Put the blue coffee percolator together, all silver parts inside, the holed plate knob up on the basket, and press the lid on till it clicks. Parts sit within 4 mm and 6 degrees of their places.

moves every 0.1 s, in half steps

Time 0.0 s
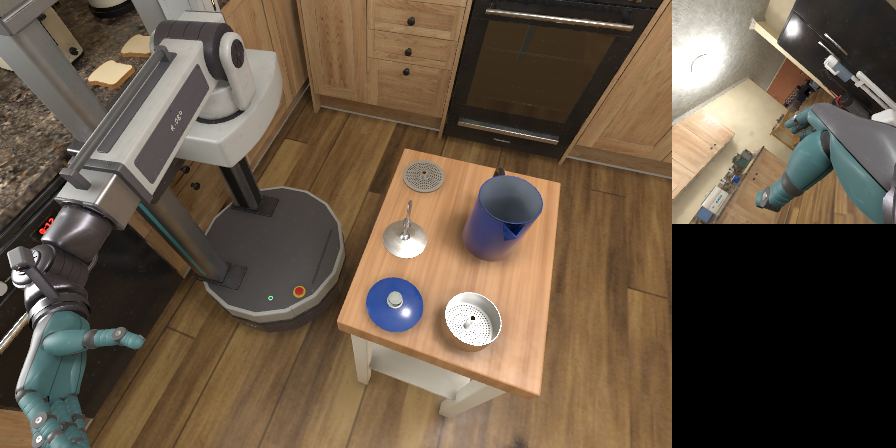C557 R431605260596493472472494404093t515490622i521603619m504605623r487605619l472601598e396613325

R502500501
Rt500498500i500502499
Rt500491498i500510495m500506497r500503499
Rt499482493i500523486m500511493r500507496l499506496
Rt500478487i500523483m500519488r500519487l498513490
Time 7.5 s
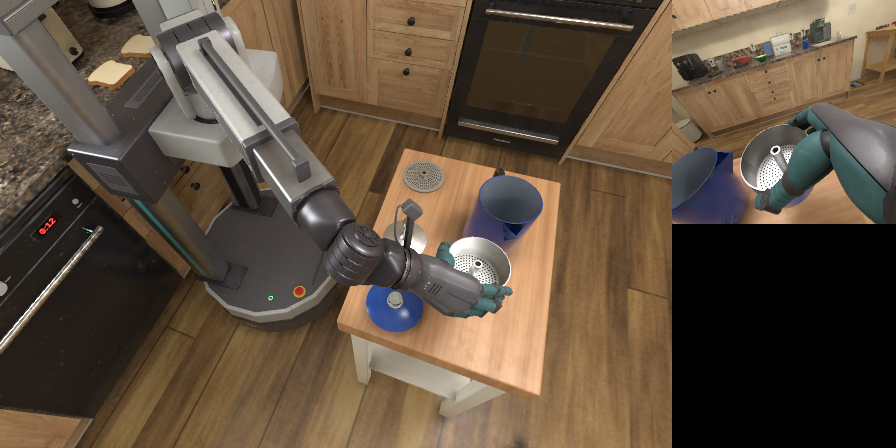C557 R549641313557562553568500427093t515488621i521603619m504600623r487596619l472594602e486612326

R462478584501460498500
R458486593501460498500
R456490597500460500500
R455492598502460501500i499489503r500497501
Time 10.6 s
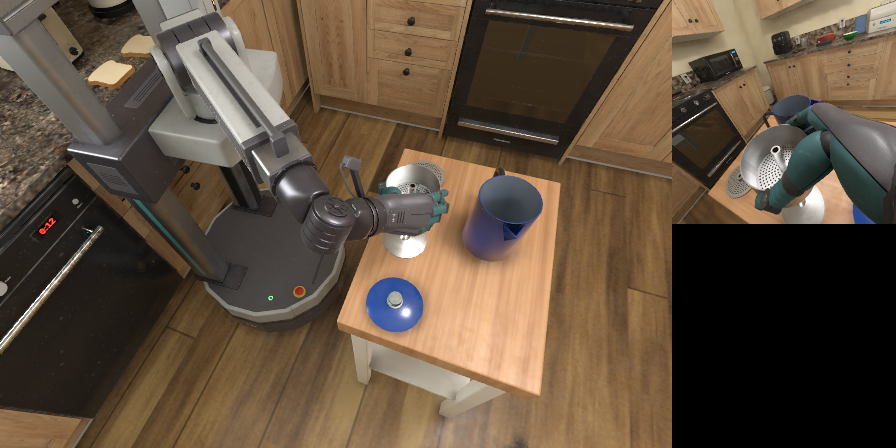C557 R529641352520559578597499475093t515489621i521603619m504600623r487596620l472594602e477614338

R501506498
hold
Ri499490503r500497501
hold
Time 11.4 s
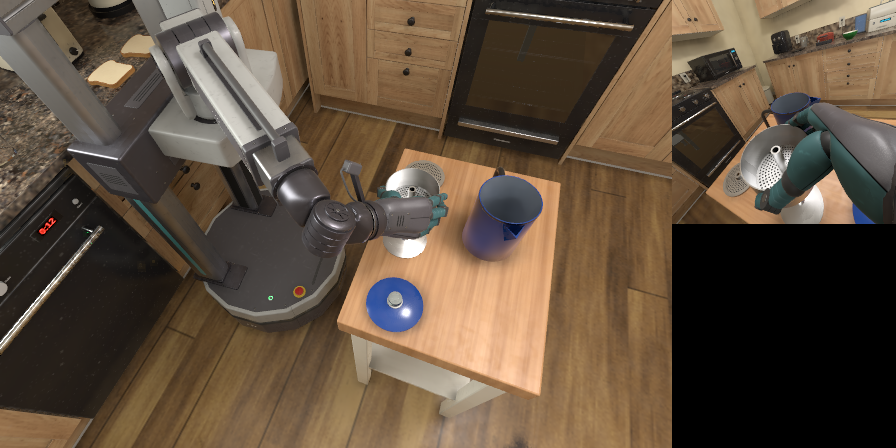C557 R529644352520559578597499475093t515489621i521603619m504600623r487596620l472594602e477615338

R502534501
R503542499
R503544499
R501544498
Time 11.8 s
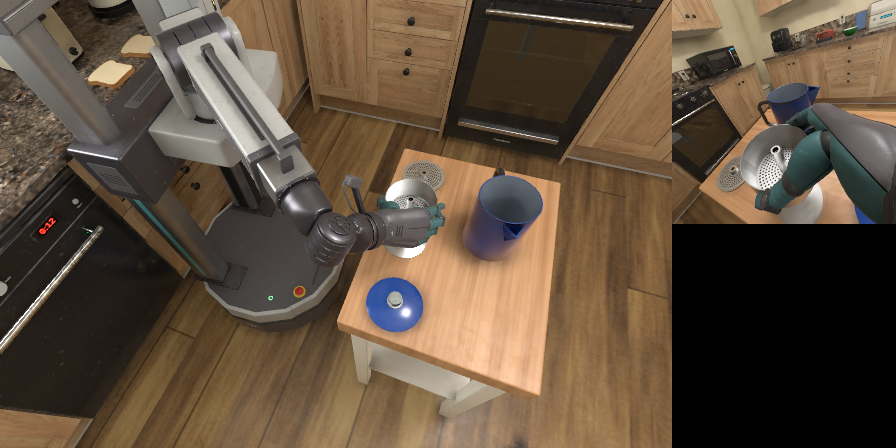C557 R529653352520559578597499475093t515489621i521603619m504600623r487596620l472594602e478622338

R501538498
R503530499
R502518501
R502508501
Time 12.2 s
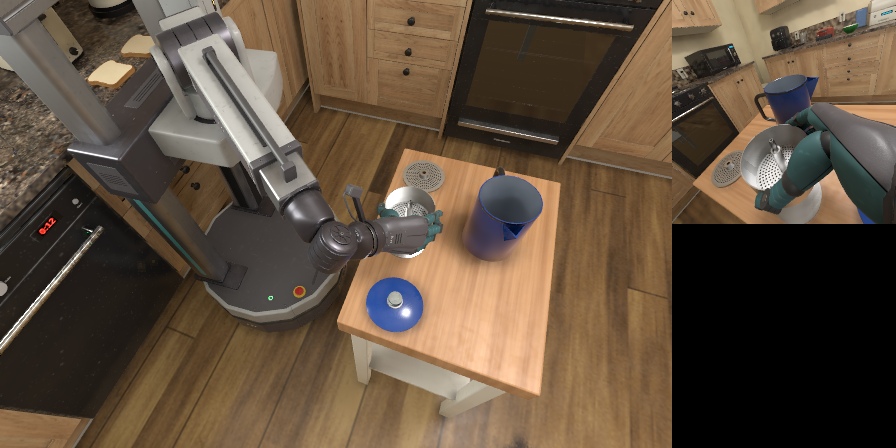C557 R529658352520559578597499475093t515489621i521603619m504600623r487596620l472594602e478627338

Rt500516502r500497501
hold
R501500498
R501500498502500501500i499491503r500499500
hold
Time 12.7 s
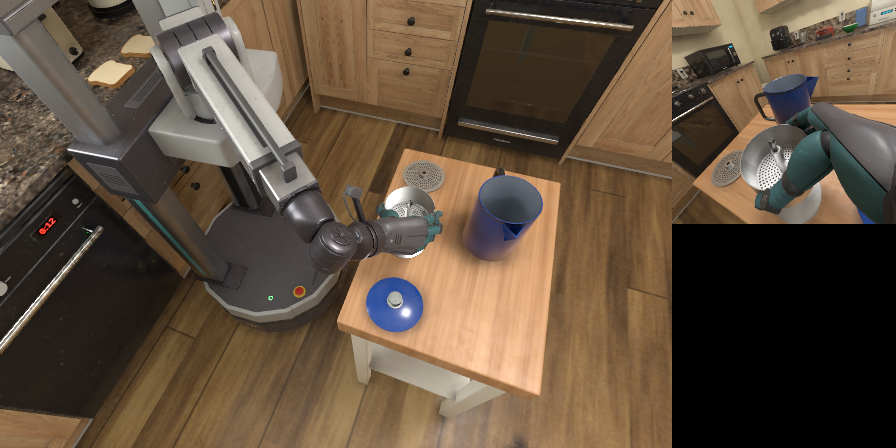C557 R529658352520559578597500475093t515489621i521603619m504600623r487596620l472594602e478628338

R502502501t500508501i500495501m500498500
Rt500499500i501500500m500499500r500499500
Rm500501500r500500501l500501500
Rt500499499i500501500r500501500l500501499
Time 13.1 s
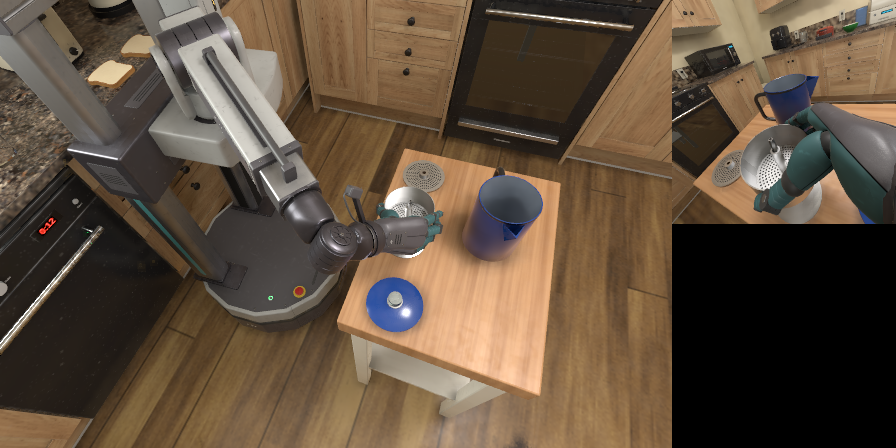C557 R529658352520559578597500475093t515487621i522605619m504600623r487597620l472595602e478628338

R503498499t500500499m500502500r500502500l500502499
Rt500499499i499501499r500502500l500502499
R501494498t500495497i500506497m500505500r500505500l500505497
R500488500t504491495i500507495m500511496r500513496l500511493
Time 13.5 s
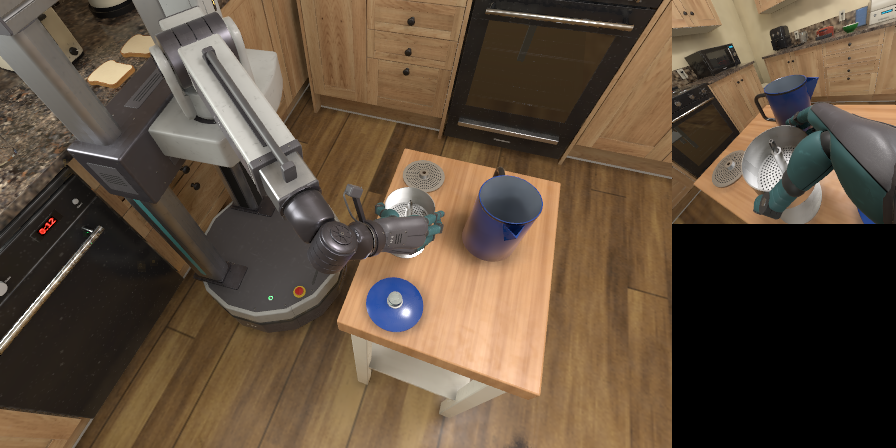C557 R529657352520559578597500475093t515484619i521609617m504604623r487601620l472599600e478627338

R502472501t499493496i500509494m500512495r500513495
R502454501t499498498i500503497
R503440499t498502500i500500499r500506497l499504497
R503436499l499503498
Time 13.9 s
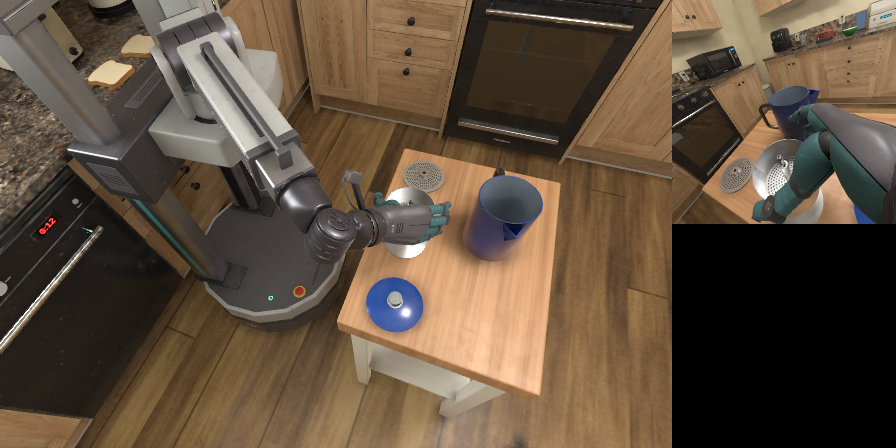C557 R529647352520559578597500475093t515480616i521613613m504614618r487613615l472608594e478620338

R503444499t500501501
R502462501
R502480501l500501499
hold
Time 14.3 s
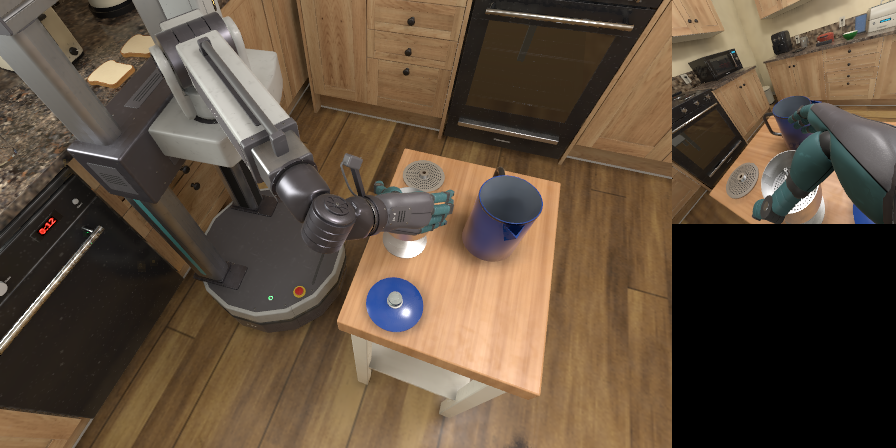C557 R529640352520559578597500475093t515481617i521612613m504615618r487614614l471610593e478613338

R501498498
R501500498
hold
Ri500500501
Rt500502501i501498502m500498501r500494502l500499501
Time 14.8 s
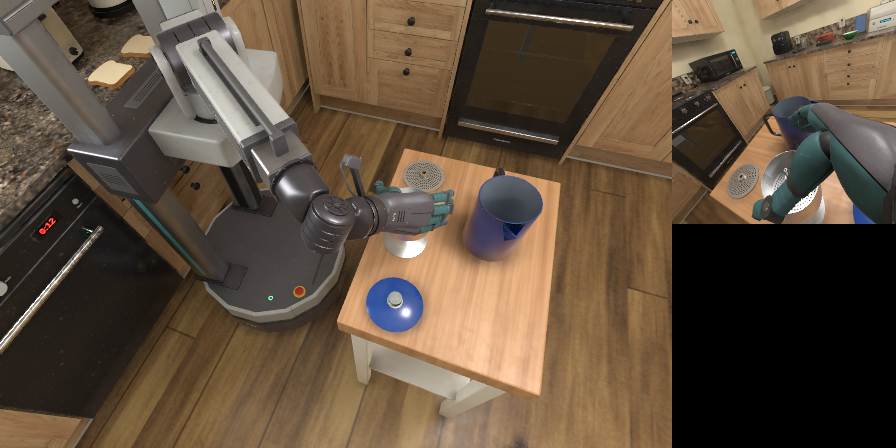C557 R529640352520559578597500475093t515481617i521612614m504615618r487614614l472610592e477613338

Rt500505503i501494504m501495503r500464505l501483509
Rt502508504i502491505m502492504r501434490l504455510
Rt501508504m502493504r503429468l508432491
Ri501496502m501495503r504452463l509440472
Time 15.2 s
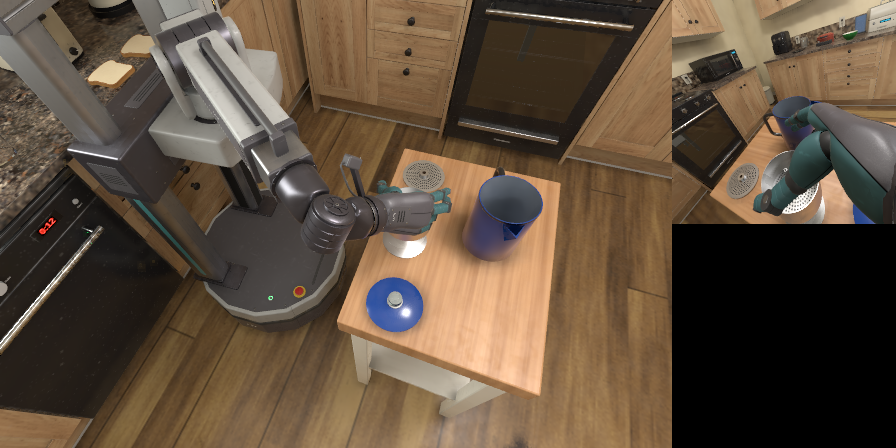C557 R529640352520559578597500475093t516487621i523605619m506608621r488553609l474568603e477613338

Rt499503501r503480474l507466472
Rl503489484
Rr501499497l502497493
R502500501499502502500t500504500i500497501m500496500r501498494l502498495
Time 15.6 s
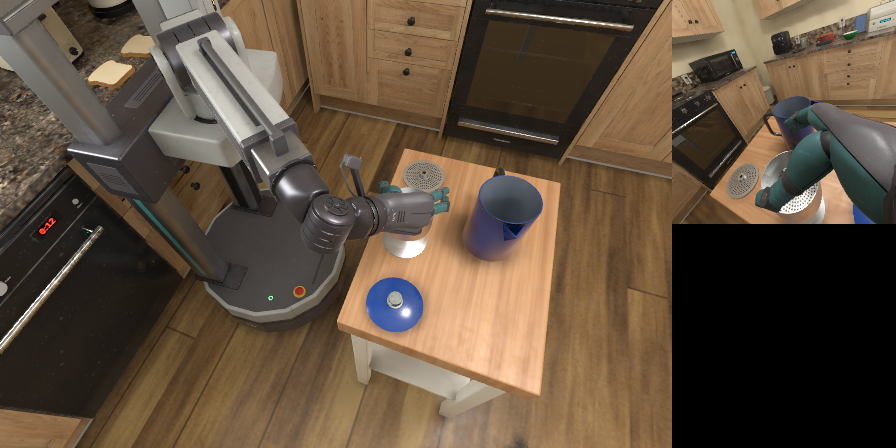C557 R529640352520559578597500475093t515491622i524603619m506605623r491533583l481534575e477613338

R502500501498506504500t500508500i500494502m500493500
R502496501495512506500t500511500i500491503m500490500
R500494500493518510500t500511500i500492502m500489500
R501492498491526514500t500511500i500492502m500489500
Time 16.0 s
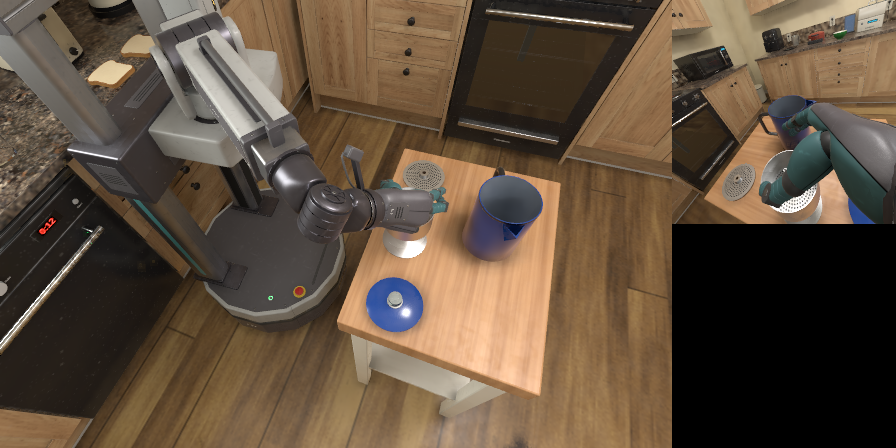C557 R529639352524562574594503467079t515501622i523595622m506595623r492532578l482532571e476610342

R504492495490530515500t500511500i500491501m500489500
R512490488490530517500t500510500i500490501m500489500
R522488477489530519500i500489501m500489500
R525486470489532519500t499505500i500489500m500489500
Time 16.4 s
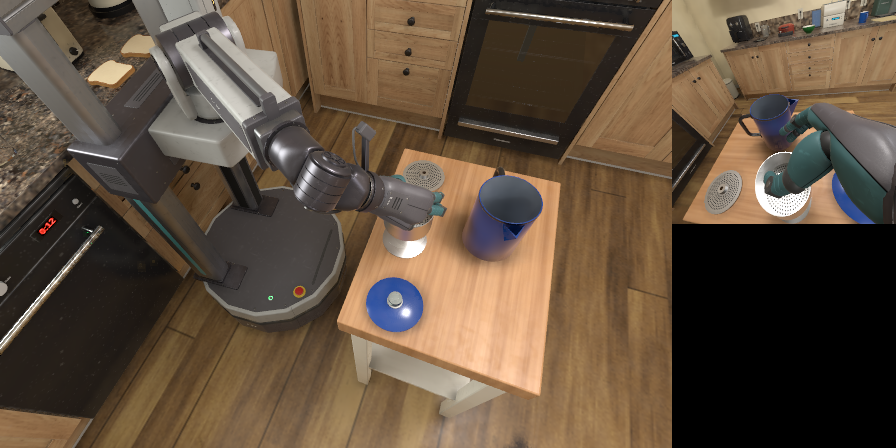C557 R531637349530571564584511447055t516513622i523584623m506582623r492532578l482532571e476603349

R526486473490532517500t499504500i500489500m500489500
R526484477488532516500t500505500m500488500
R526484483488532516500t500506500i500493500m500494500
R522484486490532517500t500507500i500494500m500494500
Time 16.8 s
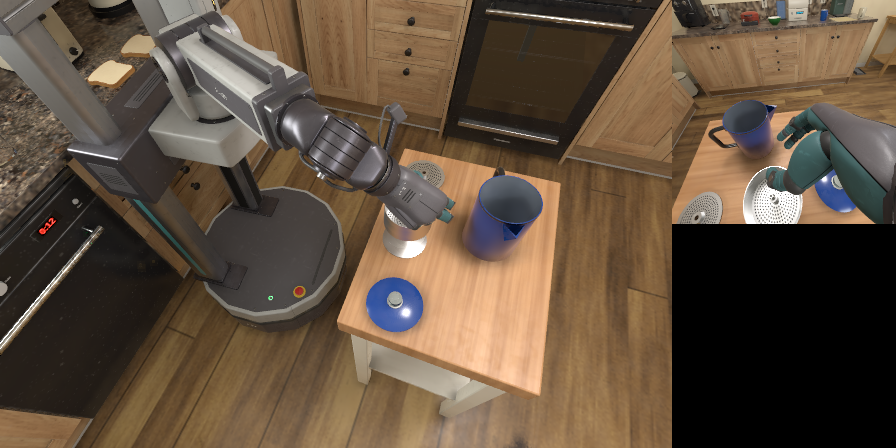C557 R537634343534580550568516428037t515518622i523573623m506569623r492532578l482532571e482596355

R520484492490532517500t500507500i500494500
R519486498490530517500t500508500i500494500
R516486503488530516500t500505500i500496500
R513486506488532516500t500505500
